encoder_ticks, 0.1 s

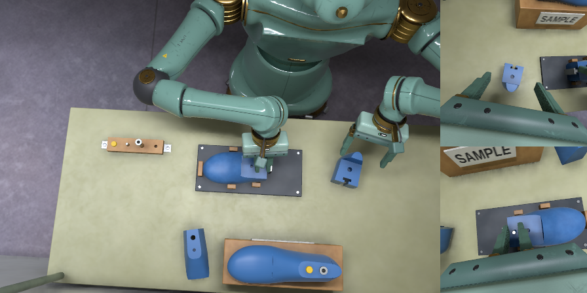R joints 118 34 -81 118 -142 111 37, 572 -94 76, 44 8 -89, 17 -99 0, 19. L joints 119 44 -66 128 -141 126 26, 527 150 142, 48 -9 -87, -20 -98 -1, 92. Torso joints 107. Base. Camera 747 -176 1114, -20 -3 -98, -12 99 -1
3390,2430,1129,3390,432,3316,2473,19,3403,2544,1292,3506,438,3479,2342,92,107,0,0,2048

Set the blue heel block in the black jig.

3392,2430,1130,3389,435,3317,2472,19,3400,2544,1291,3507,437,3477,2343,92,107,0,0,2048
